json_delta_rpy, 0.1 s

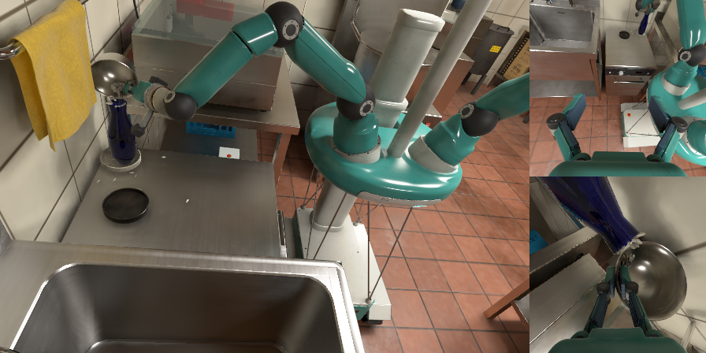R 74 -819 237, -70 -65 -31, 38 -70 61, 7. L 453 79 424, -11 -84 -54, -99 8 8, 96. Camera 898 -574 710, -74 15 -66, 4 98 17

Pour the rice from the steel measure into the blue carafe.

{"right": {"grip": 0.00}}
